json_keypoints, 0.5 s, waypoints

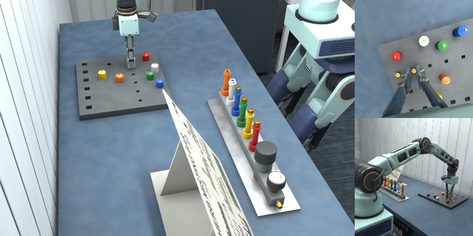R 699 -4 45, 0 0 -100, -2 100 0, 14. Base. Camera 794 1314 834, -15 -77 -62, -98 20 -1
{"arm": {"points": [698.8, -4.1, 165.2, 699.7, -21.2, 45.2, 699.2, 12.4, 45.2]}, "base": [0.0, 0.0, 0.000]}

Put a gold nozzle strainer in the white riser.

{"arm": {"points": [673.7, 24.4, 208.9, 674.5, 8.8, 88.9, 674.1, 38.7, 88.8]}, "base": [0.5, 0.1, 0.000]}
